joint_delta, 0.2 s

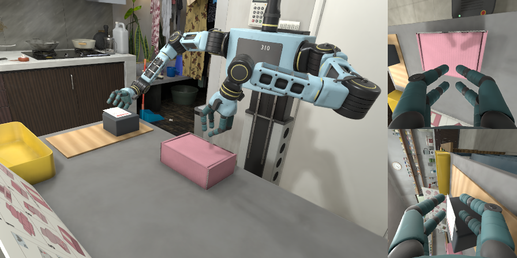R joints 100 100 -148 88 48 39 -153, 443 -523 906, 93 24 -26, -25 -6 -97, 25, tips 18 -21 131, 19 21 131, -19 21 131, -19 -21 131. L joints 74 42 -73 107 -91 81 152, 449 66 1001, -1 -34 -94, 1 94 -34, 11, tips 18 14 131, 19 -14 131, -19 -13 131, -19 14 131. Torso joints 731. Base. Camera 1070 519 1334, -70 -59 -40, -67 74 8

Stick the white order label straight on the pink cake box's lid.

R493494502501514501490501i500500500m500500500r500500500 L500500500500500500500501t500500500i500500500m500499500r500500500 B500500500
